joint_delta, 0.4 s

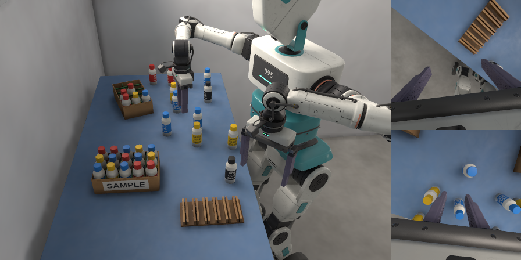R joints 102 53 -90 117 -79 95 72, 395 -218 153, 0 -1 -100, -13 -99 1, 46. L joints 144 64 -126 119 115 -92 74, 361 300 214, 0 0 -100, 42 -91 0, 128. Torso joints 364. Base. Camera 872 880 919, -35 -72 -60, -90 44 0

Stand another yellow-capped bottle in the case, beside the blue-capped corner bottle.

R498389506523513475632500 L500500500501500501501500 B500500500
